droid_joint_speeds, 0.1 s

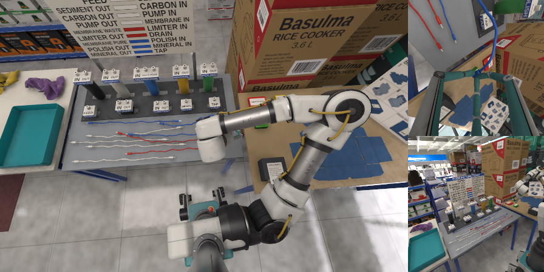R joints 142 33 -112 133 -91 99 -33, 447 -194 1004, 49 -46 -74, 36 -67 65, 5, tips 0 -10 197, 0 8 196, -6 7 197. Torso joints 243. Base. Camera 153 -15 1740, 35 -6 -93, -16 -99 0

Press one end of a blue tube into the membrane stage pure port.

[-0.09, -0.11, -0.03, -0.40, -0.45, -0.16, 0.32, 0.68, 0.000, 0.000, 0.000, 0.000, 0.000, 0.000, 0.000, 0.000, 0.000, -0.001, 0.000, 0.000, 0.00]
